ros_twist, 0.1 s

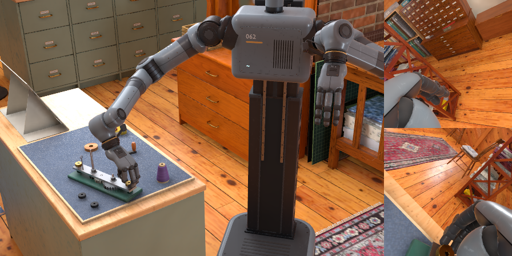R 500 -430 72, -1 -1 -100, 49 87 -1, 19, tips 17 29 123, 25 65 124, 6 65 124, -13 40 61. L 558 216 436, 0 1 -100, -100 1 0, 96, tips 17 13 122, 29 -106 123, 6 -107 125, -18 -107 121. Base. Camera 1977 253 1094, -85 -26 -45, -27 96 -3

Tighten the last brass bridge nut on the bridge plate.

right_twist: {linear: {x: 0.006, y: 0.004, z: 0.002}, angular: {x: 0.02, y: -0.03, z: -1.89}}
right_gripper: {position: 0.004}
right_thumb: {thumb_x: 0.000, thumb_y: 0.000, thumb_z: 0.000}
right_index: {index_x: 0.000, index_y: 0.000, index_z: 0.000}
right_middle: {middle_x: 0.000, middle_y: 0.000, middle_z: 0.000}
right_ring: {ring_x: 0.000, ring_y: 0.000, ring_z: 0.000}
left_twist: {linear: {x: 0.000, y: 0.000, z: 0.000}, angular: {x: 0.00, y: 0.00, z: 0.00}}
left_gripper: {position: 0.096}
left_thumb: {thumb_x: 0.000, thumb_y: 0.000, thumb_z: 0.000}
left_index: {index_x: 0.000, index_y: 0.000, index_z: 0.000}
left_middle: {middle_x: 0.000, middle_y: 0.000, middle_z: 0.000}
left_ring: {ring_x: 0.000, ring_y: 0.000, ring_z: 0.000}
cmd_vel: {linear: {x: 0.000, y: 0.000}, angular: {z: 0.00}}
